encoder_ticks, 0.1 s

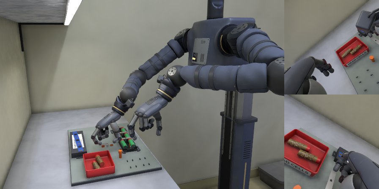R joints 52 12 -78 84 19 -69 79, 567 40 48, 1 18 -98, 100 -2 0, 28, tips 16 17 107, 16 76 108, 7 44 65, -10 41 58, -22 41 52. L joints 54 66 -72 130 34 -70 69, 462 224 154, 0 0 -100, -100 1 0, 72, tips 15 -4 124, 23 -90 125, 6 -90 125, -10 -40 66, -21 -39 59. Torso joints 794. Base. Camera 716 955 477, -30 -92 -23, -95 31 -1
2643,2186,1158,3001,2269,1264,2951,28,16,17,107,16,76,108,7,44,65,-10,41,58,-22,41,52,2657,2799,1224,3525,2440,1247,2834,72,15,-4,124,23,-90,125,6,-90,125,-10,-40,66,-21,-39,59,794,0,0,2048

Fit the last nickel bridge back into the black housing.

2627,2211,1146,3103,2248,1197,2990,12,16,22,106,17,71,106,7,44,65,-10,41,58,-21,41,52,2657,2799,1224,3526,2439,1247,2834,71,15,-4,124,23,-91,125,6,-90,125,-10,-41,66,-21,-39,59,794,0,0,2048
